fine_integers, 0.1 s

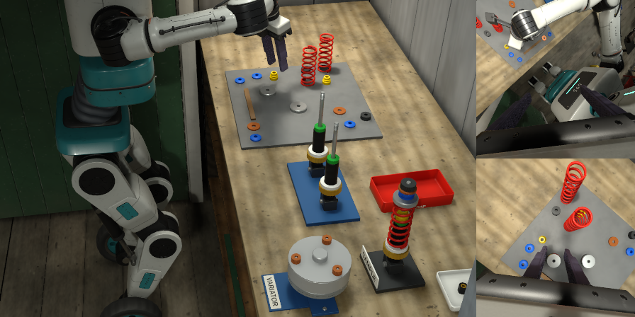R 499 16 95, 20 8 -98, 47 -88 3, 44. L 276 92 466, -28 -31 -91, -51 -76 41, 128. Base. Camera 76 -1685 1124, 14 77 -62, 98 -18 -1
49937,1588,9497,-30032,-7593,-3377,4364,27619,9177,46627,26155,-8129,-2453,12800,0,0,0

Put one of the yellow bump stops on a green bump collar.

50272,5466,8504,-29560,-8690,-2841,4364,27622,9175,46635,26140,-8124,-2454,12800,-5,0,0
